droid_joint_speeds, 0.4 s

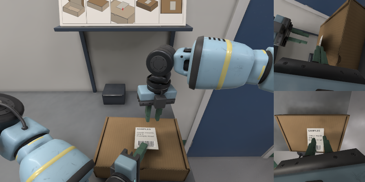R joints 126 20 -100 88 107 -83 55, 505 -55 162, -5 6 -100, 18 -98 -7, 24. L joints 110 15 -124 135 -13 -93 29, 417 -20 116, 87 -45 -21, -23 1 -97, 0. Torso joints 443. Base. Head 0 36. Camera 181 0 511, 81 0 -59, 0 -100 0

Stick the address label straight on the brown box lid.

[-0.07, -0.16, -0.12, 0.03, -0.15, 0.10, 0.45, 0.74, -0.02, 0.02, 0.02, -0.01, 0.05, 0.06, 0.02, 0.99, 0.000, 0.000, 0.000, 0.000, 0.00, 0.00]
